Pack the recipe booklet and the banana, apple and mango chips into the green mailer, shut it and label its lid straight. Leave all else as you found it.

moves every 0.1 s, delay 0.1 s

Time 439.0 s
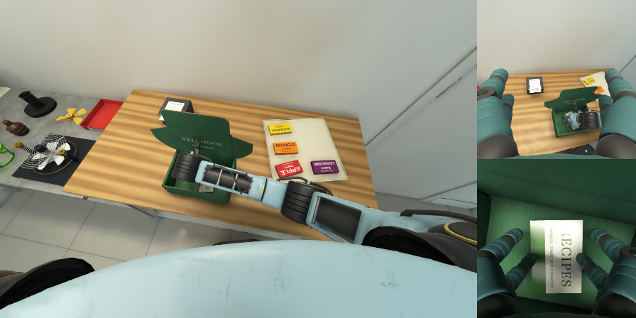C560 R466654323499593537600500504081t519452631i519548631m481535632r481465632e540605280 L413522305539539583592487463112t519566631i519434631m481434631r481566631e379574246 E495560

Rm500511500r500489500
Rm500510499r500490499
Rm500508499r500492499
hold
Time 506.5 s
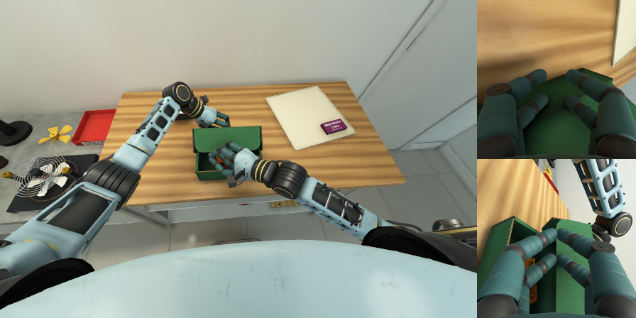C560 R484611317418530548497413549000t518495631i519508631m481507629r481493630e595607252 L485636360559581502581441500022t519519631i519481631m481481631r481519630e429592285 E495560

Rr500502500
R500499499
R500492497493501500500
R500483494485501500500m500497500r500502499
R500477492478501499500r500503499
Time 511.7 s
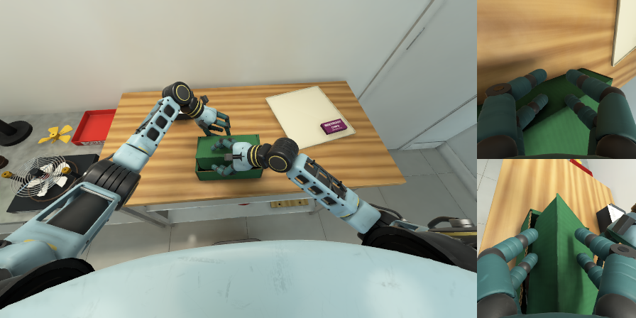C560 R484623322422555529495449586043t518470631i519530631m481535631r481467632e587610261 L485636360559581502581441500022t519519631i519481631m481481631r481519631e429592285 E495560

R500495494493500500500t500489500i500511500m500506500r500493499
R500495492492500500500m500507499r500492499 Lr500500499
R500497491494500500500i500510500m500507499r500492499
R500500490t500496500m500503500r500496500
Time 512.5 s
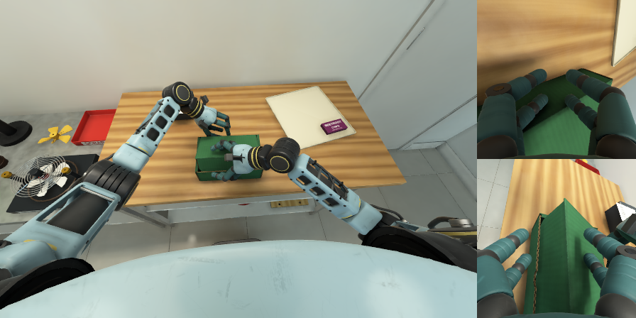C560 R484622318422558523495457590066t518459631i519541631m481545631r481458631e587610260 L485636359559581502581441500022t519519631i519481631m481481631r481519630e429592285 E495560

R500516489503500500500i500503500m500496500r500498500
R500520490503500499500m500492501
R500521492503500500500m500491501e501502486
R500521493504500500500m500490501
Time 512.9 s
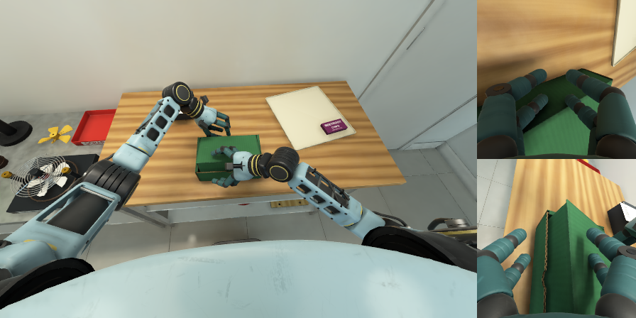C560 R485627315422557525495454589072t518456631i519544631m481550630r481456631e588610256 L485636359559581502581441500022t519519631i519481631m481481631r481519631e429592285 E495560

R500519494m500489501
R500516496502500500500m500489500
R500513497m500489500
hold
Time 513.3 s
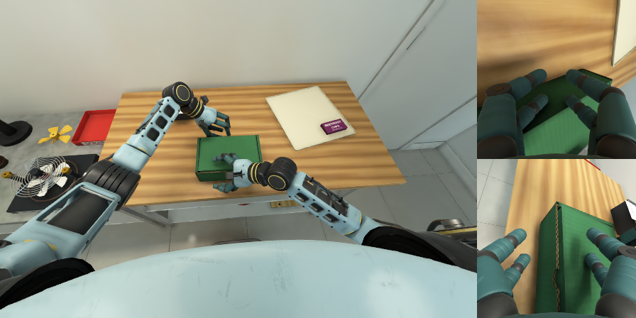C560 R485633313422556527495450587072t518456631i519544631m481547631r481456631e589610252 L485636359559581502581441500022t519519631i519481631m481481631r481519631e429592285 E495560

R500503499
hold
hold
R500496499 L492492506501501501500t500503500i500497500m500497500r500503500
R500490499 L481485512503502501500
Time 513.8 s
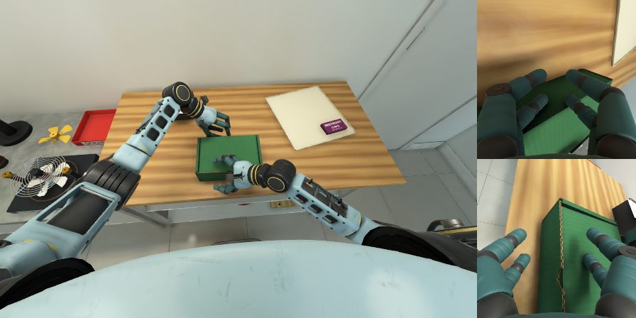C560 R485635313422555528495450586072t518456631i519544631m481544631r481456631e589610252 L485636360559581502581441500022t519519631i519481631m481481631r481519631e429592285 E495560

R500486499 L464479514508506502500t500503500
R500483499t500506500i500495500m500492500r500506500 L451478511513509503500e472489500
R500483500t500512500i500489500m500487500r500512500 L441477508516512504500e465490495
R500482500t500512500i500489500m500488500r500512500 L437477507518513505500
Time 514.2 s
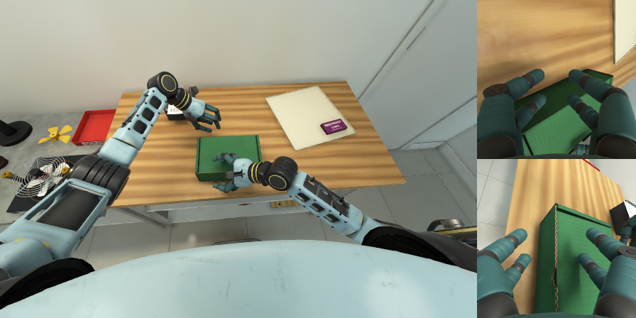C560 R485631313422556527495450587067t518459631i519542631m481535631r481458631e589610252 L473630364557582506582444488028t519522631i519478631m481478631r481522631e425589286 E495560

R502482502499500500500t500512500i500488500m500488500r500512500 L436478506518514505500
R505481504498500500500t500512500i500488500m500488500r500512500 L437478507519514505500
R506480505497500500500t500512500i500488500m500488500r500512500 L438478507518514505500
R507480506497500500500t500512500i500487500m500495500r500512500 L438478507519514505500
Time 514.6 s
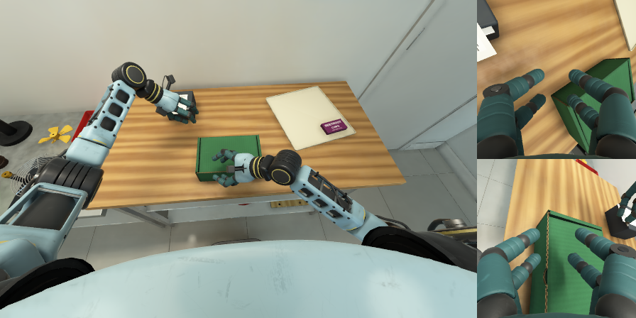C560 R486625314422556527495452587038t518475631i519528632m481521631r481472631e589610255 L451623367554583515581454464028t519522631i519478631m481478631r481522631e413586283 E495560

R509482507496501500500i500487500m500495500r500512500 L439479507518514505500
R512486510495501500500t500505500i500494500m500496500r500505500 L442481506518514506500
R515489513494501500500t500504500i500494500r500506500 L453485505517513508500
R517491515493501500500t500504499i500494498m500495498r500505498 L466490504516512510500
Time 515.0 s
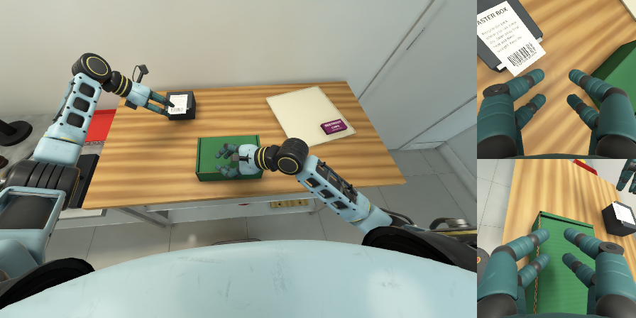C560 R489619317422558524496456590016t518485631i519516632m481515631r481483631e591609258 L431616370552582524576469442028t519522631i519478631m481478631r481522631e405582281 E495560

R518492516492501500500t500510496i500485494m500486494r500514494 L480496504515510513500
R519493516492501500500t500501500i500499500m500500501r500501500 L489500503515510515500
R519493516492501500500t500498501i500502501m500503501 L497503502514509516500
R519493517492501500500r500495503 L500505502513509516500
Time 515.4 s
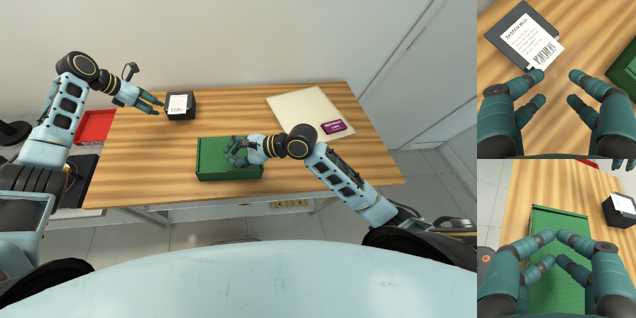C560 R494617322422560520497464593000t518491629i519507629m481507628r481492628e593606263 L423614371544584532571489431028t519522631i519478631m481478631r481522631e401581278 E495560

R519493517491501500500 L504507502513509517500
R519493517491502500500 L506509502513509517500
R520493517492502500500 L509510501513508518500
R519493516492501500500 L511510500513508518500e495505491
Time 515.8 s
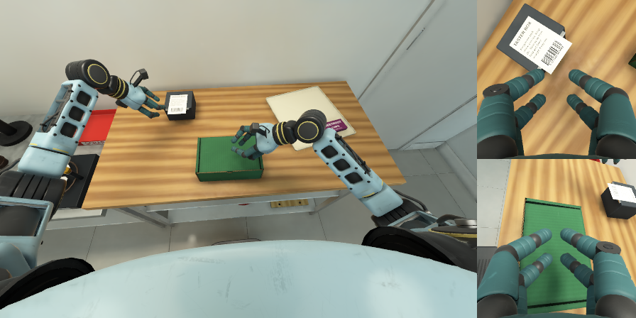C560 R501614329423561515498475597010t518487631i519512631m481513631r481487631e594604267 L423617373530586542561517423028t519522631i519478631m481478631r481522631e399583275 E495560

R519493517492501500500 L513511500513508518500
R519493517492501500500 L513511500513508518500
R519493517492502499500 L513511501513508518500
R519494516492501499500 L513511501513508518500
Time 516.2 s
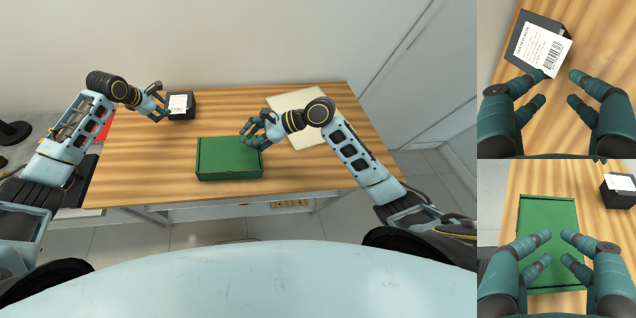C560 R508612335423563510500484599010t518487631i519513631m481513631r481487631e595601271 L427621374515583553548541422028t519522631i519478631m481478631r481522631e397585272 E495560

R517494515492501500500 L512511501513508518500
R515494514493501500500 L512512500513508518500
R513495512494501500500 L512512501513508518500
R512495510495501500500 L512512500513508518500
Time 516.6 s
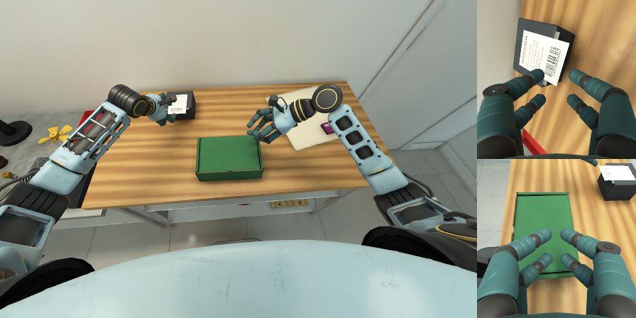C560 R513610340423564505501494600010t518487631i519513631m481513631r481487631e595599275 L431625375503577564529561426028t519522631i519478631m481478631r481522631e398587269 E495560

R512495509495501500500 L512512501513508518500
R511496509496501500500 L512511500512507517500
R508497506497501500500 L509508500509505512500
hold
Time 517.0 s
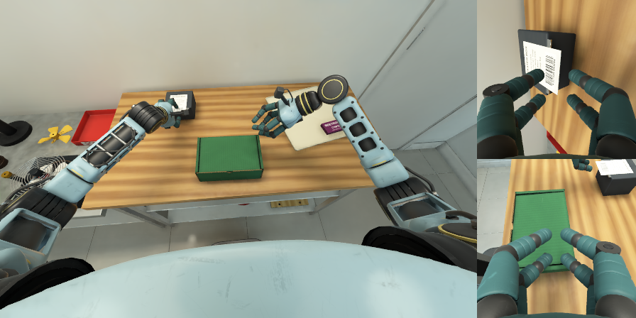C560 R517609344423564502502499600010t518487631i519513631m481513631r481487631e594597278 L435629375495566575509575434028t519522631i519478631m481478631r481522631e399590268 E495560

hold
hold
hold
L499503508
L499506517
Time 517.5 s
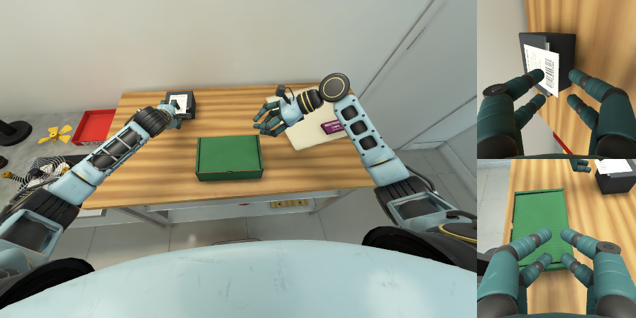C560 R518609344423564501502500600010t518487631i519513631m481513631r481487631e594597279 L435629376494564577505577436028t519522631i519478631m481478631r481522631e400592267 E495560

L500508521
L500507519
L499504511
hold
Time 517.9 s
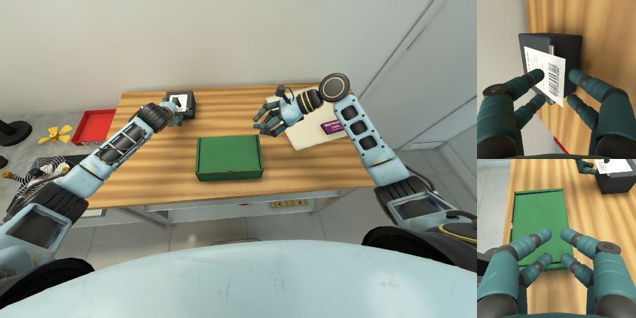C560 R518609344423564501502500600010t518487631i519513631m481513631r481487631e594597279 L435632381494564576505577436028t519522631i519478631m481478631r481522631e404592271 E495560

L499499500
L500499499t500495500i500506500m500506500r500494500
hold
Li500506500r500494500
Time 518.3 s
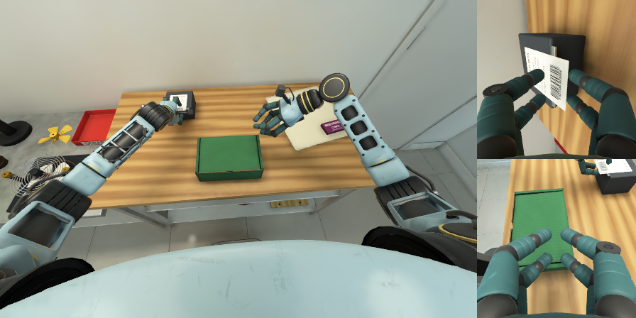C560 R518609344423564502502500600010t518487631i519513631m481513631r481487631e594597279 L435633383494564576505577436027t519521631i519478631m481479631r481521631e405592272 E495560

Lt500495500i500506500m500506500r500494500
Lt500495500i500506500m500506500r500494500
Lt500495500i500506500m500506500r500494500
Lt500495500i500506500m500506500r500494500
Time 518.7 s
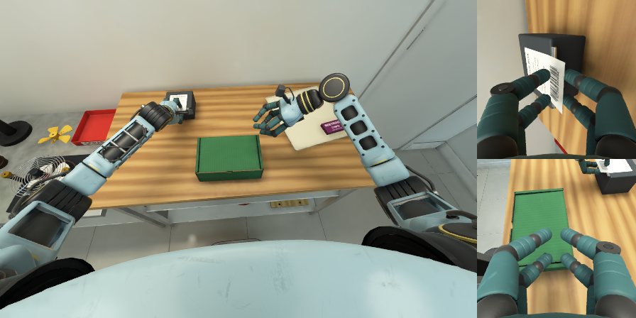C560 R518609344423564501502500600010t518487631i519513631m481513631r481487631e594597279 L435633383494564576505577436014t519516631i519485631m481485631r481515631e405592272 E495560

Lt500495500i500506500m500506500r500494500
Lt500495500i500506500m500506500r500494500
Lt500495500i500505500m500505500
Lt500495500i500501499m500501499r500499499
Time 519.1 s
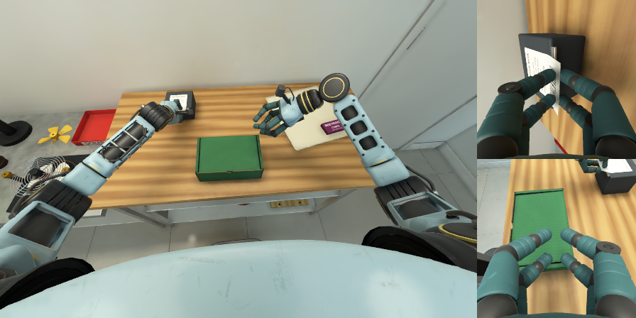C560 R518609344423564501502500600010t518487631i519513631m481513631r481487631e594597279 L435633383494564576505577436001t519509631i519492632m481492632r481508632e405592272 E495560

Lt500489494i500519489m500519489r500481489
Lt500479486i500534475m500534475r500465475
Lt500472478i500543461m500543461r500458462
Lt500473480i500542463m500541463r500459463
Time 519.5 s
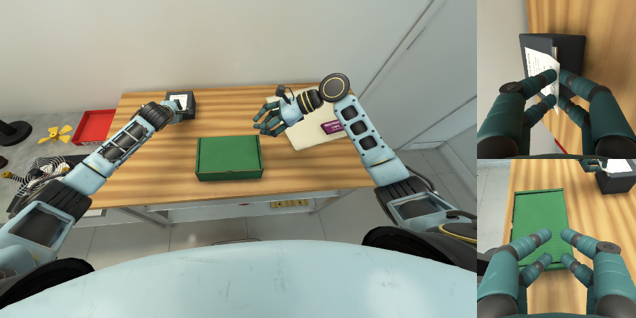C560 R518609344423564501502500600010t518487631i519513631m481513631r481487631e594597279 L435632383494564577505577436000t519506630i519494631m481494631r481505631e405592272 E495560

Lt500474481
Li500541464r500460464
L500495497m500540464
L500485497
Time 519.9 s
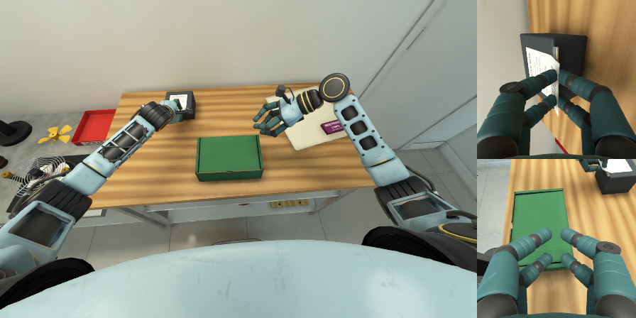C560 R518609344423564501502500600010t518487631i519513631m481513631r481487631e594597278 L435632383493564577505577437000t519505629i519495630m481495630r481505630e405592272 E495560

L501474497
L502467495e492488505
L505463493
L510460490
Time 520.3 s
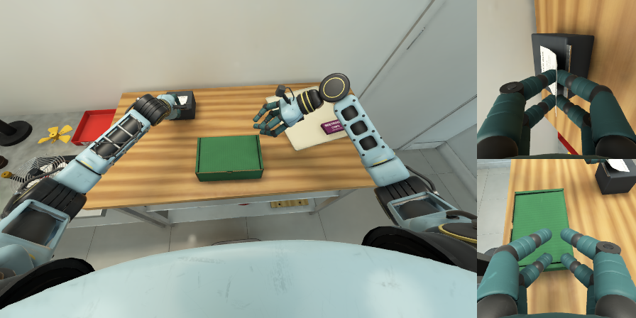C560 R518609344423564501502500600010t518487631i519513631m481513631r481487631e594597278 L435626383493564577505577436000t519505629i519495630m481495630r481504630e403590273 E495560

L516459485
L523460479
L530467471
L537477464
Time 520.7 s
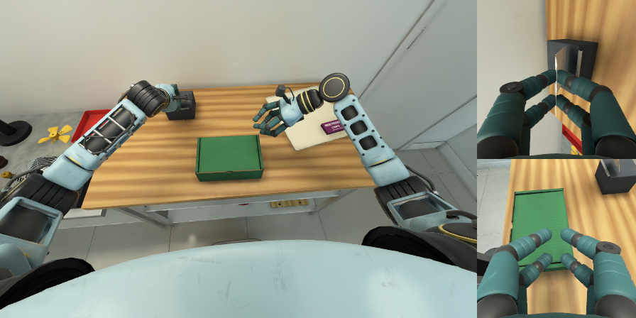C560 R518609344423564501502500600010t518487631i519513631m481513631r481487631e594597278 L440612379494564577505577436000t519504629i519495630m481495630r481504630e401587273 E495560

L544488458
L548495455500501500500
L550499453e515512501
L551501452e518512503
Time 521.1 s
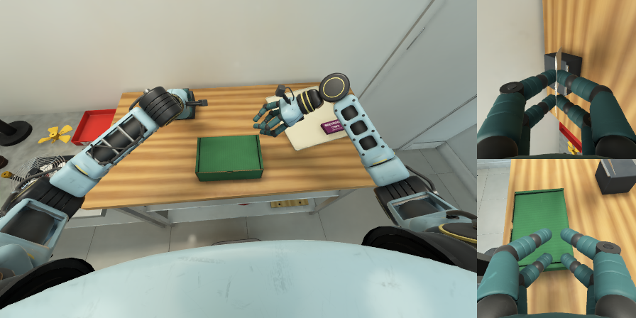C560 R518609344423564501502500600010t518487631i519513631m481513631r481487631e594597279 L453606366494564577505577436000t519504629i519495630m481495630r481504630e403589273 E495560

L551501451
L551501451
L551502451499501500500
L551502451
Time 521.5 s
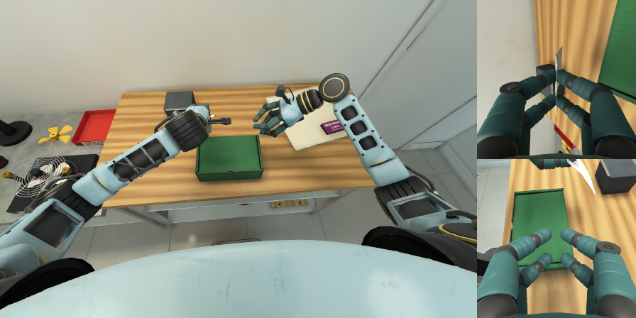C560 R518609344423564501502500600010t518487631i519513631m481513631r481487631e594597279 L473607348494564577505577436000t519504629i519495630m481495630r481504630e409594274 E495560

L548501455
L541501461
L529500471t500475483m500541464
L516500483
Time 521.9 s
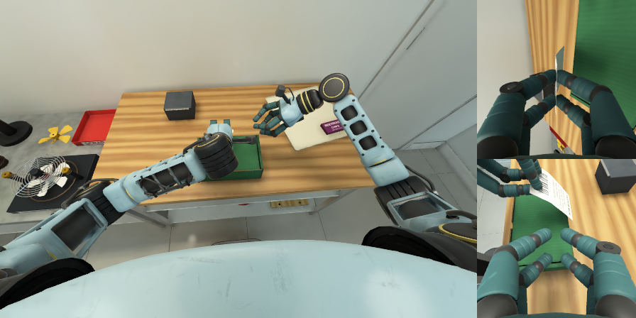C560 R518609344423564501502500600010t518487631i519513631m481513631r481487631e594597279 L488607334495564576504577436000t519504629i519495630m481495630r481504630e421599275 E495560

hold
hold
hold
hold
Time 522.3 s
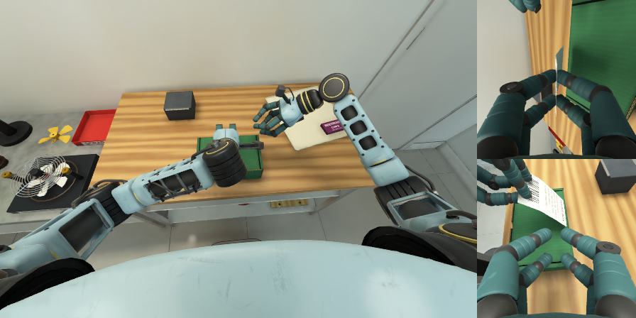C560 R518609344423564501502500600010t518487631i519513631m481513631r481487631e594597279 L491607331495564576504576436000t519505629i519495630m481495630r481504630e424600276 E495560

R499499499 L500509498t500477485i500538468m500539468r500463468e496499499
R497500499 L500519497t500482489i500533476m500533476r500468476
R490502499500500499500 L499525494t500486492i500528482m500528482r500473482
R482504499 L499525491t500489494i500524485m500524485r500477485
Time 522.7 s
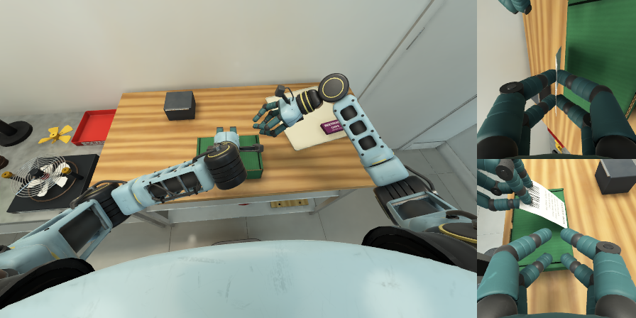C560 R517609344423564501502500600010t518487631i519513631m481513631r481487631e594597279 L491611331495564576504577436000t519505629i519495630m481494630r481504630e424600275 E495560

R473507499 L499523489t500490496i500521488m500522488r500480488
R467510499 L500521487t500491496i500519489m500520489r500482490
R461514499 L500521487t500492497i500518491m500519490r500483491
R456518498 L499521487t500492497i500517492m500518491r500484492
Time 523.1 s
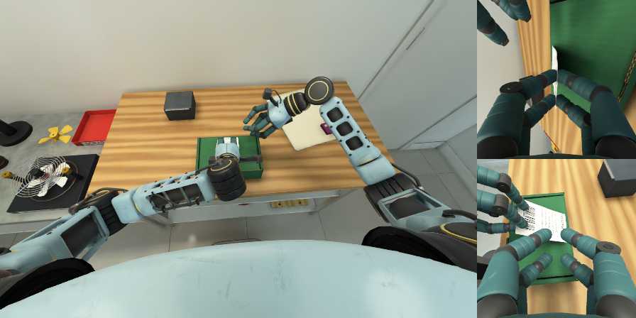C560 R510611344423564501502501600010t518487631i519513631m481513631r481487631e590598281 L491618328495564576504577436000t519506630i519495630m481494631r481504630e422603271 E495560

R454522498 L499519489t500493497i500516492m500517491r500485492
R455526497 L499516491i500515492
R464528497 L500510493i500514492m500516492r500486493
R475529497 Lt500493497
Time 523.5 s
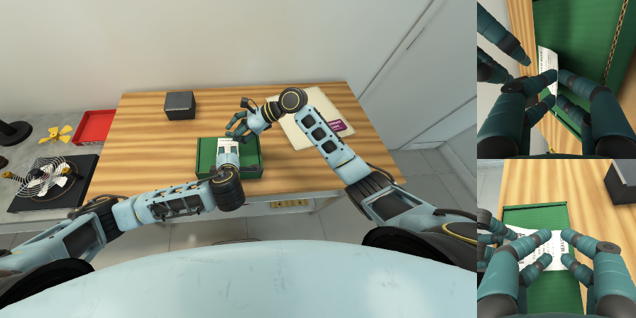C560 R495619344423564501502501600010t518487631i519513631m481513631r481487631e581601283 L492625324495564576504577436000t519507630i519495631m481494631r481505631e421605268 E495560

R487526498
R495522498 Lr500487493
R499514499 Li500514493
hold
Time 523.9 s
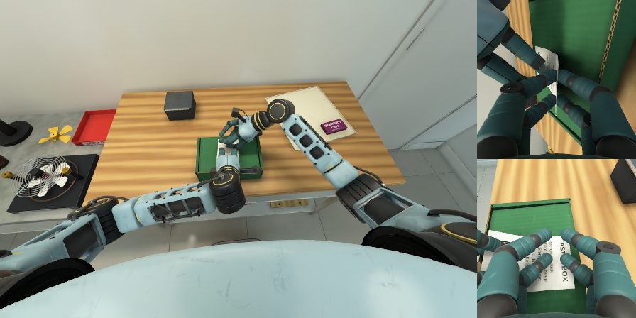C560 R488628344423564501502500600010t518487631i519513631m481512630r481487631e576604283 L492626324495564576504576436000t519506630i519495631m481494631r481505631e421605267 E495560

Rm500501501
R500507499m500501502
hold
hold
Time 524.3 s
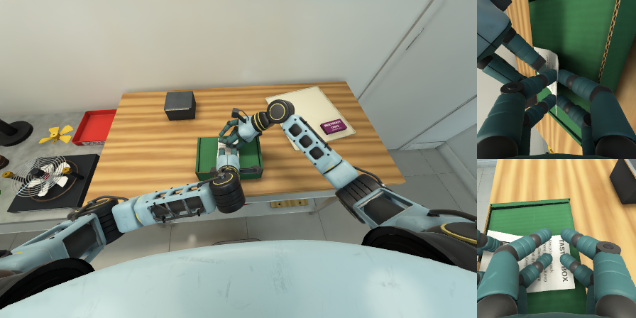C560 R488628345423564502502500600010t518487631i519513631m481512630r481487631e576604283 L492627324495564576504577436000t519506630i519495631m481494631r481505631e421605268 E495560

Rm500502502
Rr500501500
Rm500503502 L499500501
hold
hold
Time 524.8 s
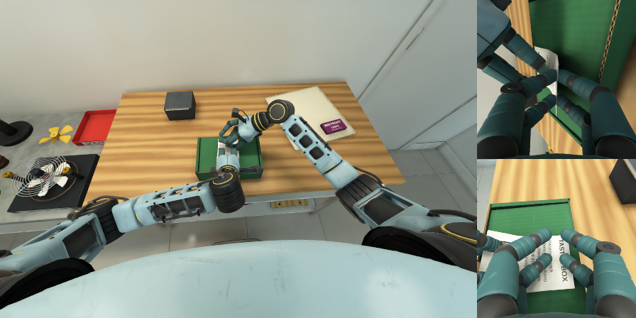C560 R488628345423564502502499600010t518487631i519513631m481512630r481486631e576604283 L492627324495564576504577436000t519506630i519495631m481494631r481505631e421605268 E495560

Rm500504503 Lt500495498i500511495m500512494r500490495
Lt500498499i500504498m500504498r500496498
Lt500501500i500499500m500499500r500501500
Lt500503500i500497500m500497500r500503500
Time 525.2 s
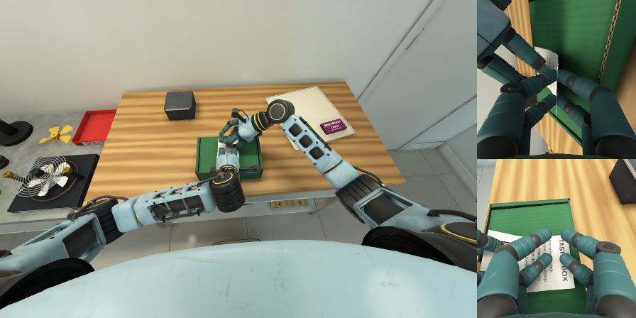C560 R488628345423564502502499600010t518487631i519513631m481512631r481487631e576604283 L491627325495564576504576436000t519507630i519495631m481494631r481506631e421605268 E495560

Lt500505500i500495500m500495500r500505500
Rm500505502 Lt500515501i500485500m500486500r500516500
Lt500517501r500517500
Rm500506503 Lt500516500i500490500r500516499
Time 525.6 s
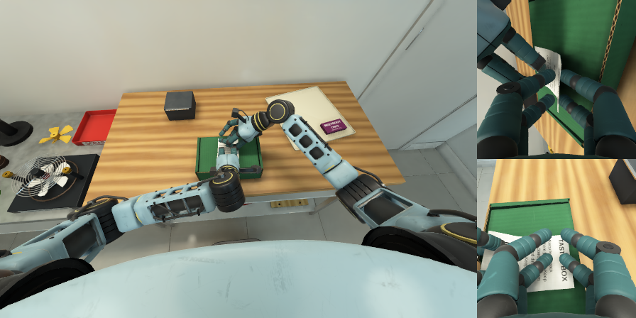C560 R488628345423564502502499600010t518487631i519513631m481511631r481487631e576604283 L491627325495564576504577436007t519513630i519489631m481488631r481512631e421605268 E495560

Lt500511500m500496500r500511499
Rm500507503r500501499 Lr500507499
Lt500499500i500503500m500502500r500499500
Rm500508503 Lt500496500i500503499r500496500
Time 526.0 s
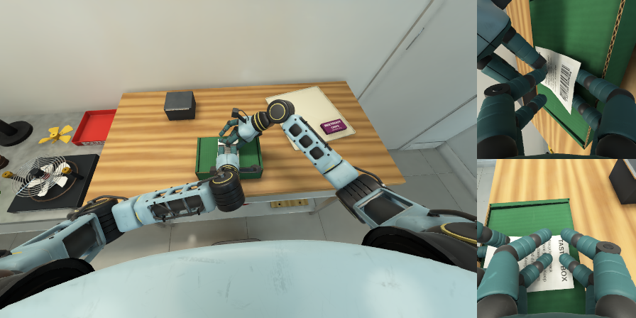C560 R488628344423564502502499600010t518487631i519513631m481511631r481487631e576604283 L491627325495564576504577436033t519529631i519479631m481479631r481526631e421605268 E495560

Rr500499500 Lr500495500
Rm500508503
Rm500508503
Rm500508503 Lt500499500m500501499r500499500
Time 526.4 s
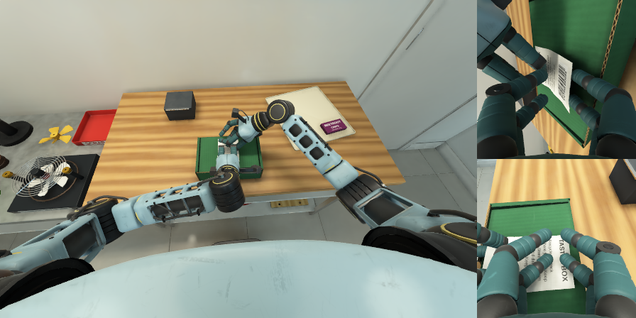C560 R488628345423564502502499600010t518487631i519513631m481512631r481487630e576604283 L491627325495564576504577436027t519525631i519482630m481481631r481522631e421605268 E495560

Rm500509503
L500500498
L500501494
Rm500509504 L500502489e499501499
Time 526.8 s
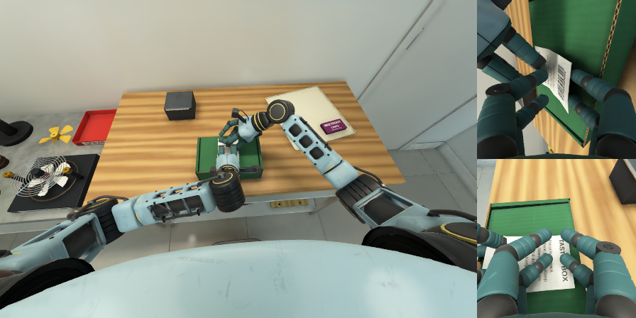C560 R488628345423564502502499600010t518487631i519513631m481512631r481487631e576604283 L491627325495564576504577436026t519524631i519482630m481482630r481521631e421605268 E495560

Rm500510504 L500502485
L500501481t500499500i500501500
Rm500513505 L501500478m500501500r500501499
Rm500514505 L501499480t500497500i500497501m500497501r500502500
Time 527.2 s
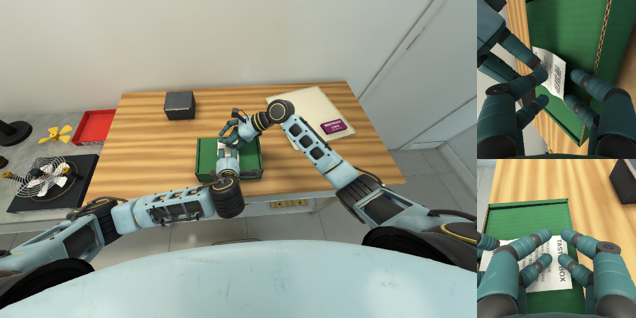C560 R488628344423564502502499600010t518487631i519513631m481509630r481487631e576604282 L492627322495564577504577436025t519524631i519482630m481482630r481519631e420605267 E495560

Rm500514505r500500501 Li500496501
Rm500513504
L499501501
Rm500514504
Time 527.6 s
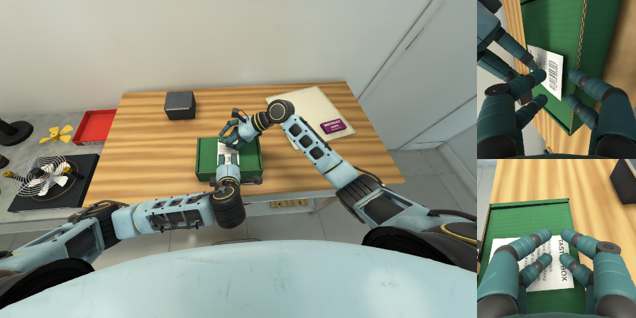C560 R488628345423564502502499600010t518487631i519513631m481511631r481486631e576604284 L492627317495564576504577436025t519521631i519480631m481480631r481521631e420606266 E495560

hold
Rm500515504
Rr500501499
Rm500515504
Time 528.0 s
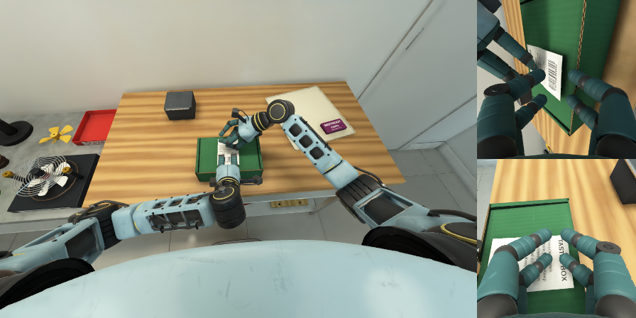C560 R488628345423564502502499600010t518487631i519513631m481511631r481487631e576604283 L492627317495564576504577436026t519521631i519479631m481480631r481521631e420606266 E495560

Rm500516504 L500501502
hold
Rr500499500
hold
Rm500516504
hold
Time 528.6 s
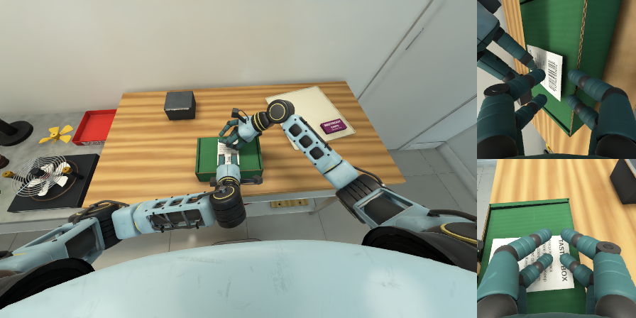C560 R488628345423564502502499600010t518487631i519513631m481512631r481487631e576604283 L492627317495564576504577436026t519521631i519479631m481480631r481521631e420606266 E495560

R501505501m500517505 L499499501t500496500i500505500m500505500r500495500
R506497500 L499492502499500500500
R514489499 L499486506497500500500t500496500i500505500r500495500
R527487499 L500485518491500500500t500499500i500503499m500503499r500498499
R537489498m500499499 L500490530485500499500t500496499i500508498m500508498r500493498e510491518
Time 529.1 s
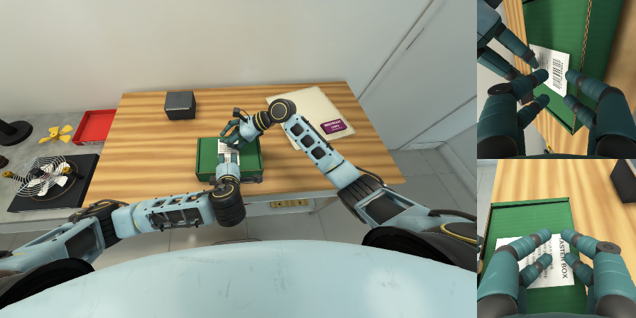C560 R490627344424564502502500600010t518487631i519513631m481522634r481487631e578604283 L492625317495565576504576435018t519517631i519483631m481484631r481517631e421606266 E495560

R544494497m500489497 L500494537480500499500t500499500i500503499m500503499r500498499
R544499497500499501500m500487496 L499496542478500498500t500496499i500507498m500507498r500493498
R537505499m500490497 L498501546481500498500t500502501i500498501m500497501r500502501
R528510499500499500500 L497506550486500498500t500500501i500497501
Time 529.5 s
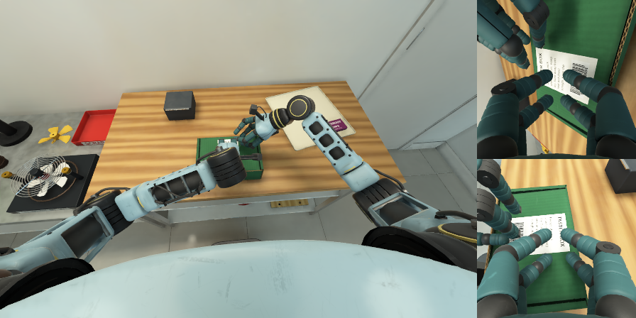C560 R504624343423564502502500600010t518487631i519513631m481518633r481487631e586602279 L491623328495579561505561421010t519515630i519488630m481489630r481513630e425603273 E495560

R517513500 L497513548
R509514499 L496516541
R503510499 L497517523500500500500
L498514504
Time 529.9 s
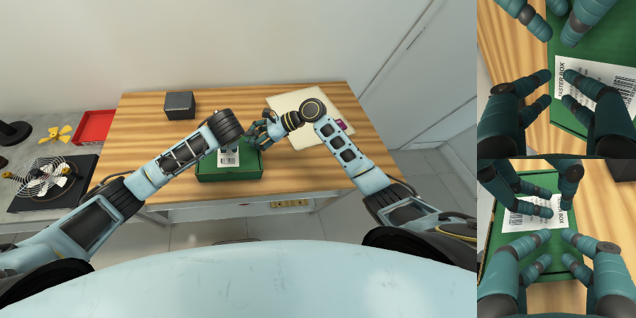C560 R511627343423564501501500600010t518487631i519513631m481514631r481487631e590602275 L491626343496587550506550413013t519515631i519486631m481486631r481514631e430599278 E495560

L500510485
L502506474e492507490
L502505468r500502501e491508489
Rm500500501 L502504466t500504501
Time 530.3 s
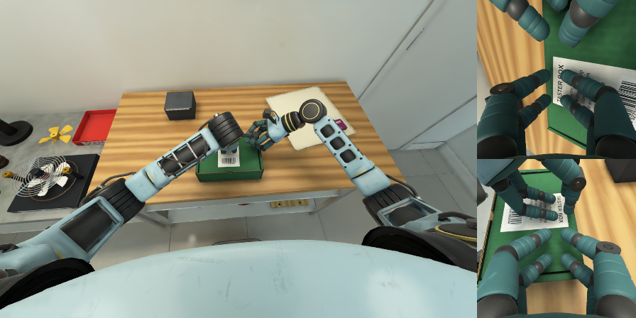C560 R512628344423564502501499600010t518487631i519513631m481513630r481487631e590602276 L491630344497587550506550414010t519512630i519486631m481485631r481513630e430601277 E495560

L502504465t500505501r500504502
L503503465t500506501r500505502
L503502465t500506502r500506502
Rm500501501 L502500467t500507502r500507502
